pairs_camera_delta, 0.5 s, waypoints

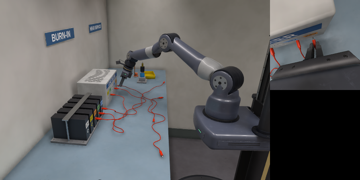R -103 -39 1447, -39 84 38, 13 -36 92, 9. Camera 557, 1 -93 -37

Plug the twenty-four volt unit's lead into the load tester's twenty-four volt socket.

position x=-16 y=-2 z=+2 rotation rx=+0.1 ry=+0.0 rz=+0.1 grip=-9
